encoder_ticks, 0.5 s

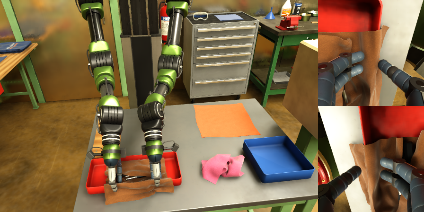R joints -17 45 40 -18 -33 -158, 811 -30 895, 25 2 -97, -96 -9 -25, 30, tips 0 -24 146, 12 23 147, -12 22 147. L joints -12 37 55 -24 -41 -151, 793 113 894, 25 3 -97, 96 12 25, 22, tips 0 20 145, 12 -19 147, -12 -20 146. Torso joints 658. Base. Camera 1353 162 1560, -84 -4 -54, -3 100 -4
1859,2561,2505,1847,1677,246,30,0,-24,146,12,23,147,-12,22,147,1913,2468,2671,1779,1582,334,22,0,20,145,12,-19,147,-12,-20,146,658,0,0,2048

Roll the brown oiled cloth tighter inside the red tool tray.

1861,2580,2475,1859,1672,237,10,0,-15,146,12,13,147,-12,11,147,1916,2479,2657,1797,1570,321,0,0,11,145,12,-10,147,-12,-12,146,658,0,0,2048
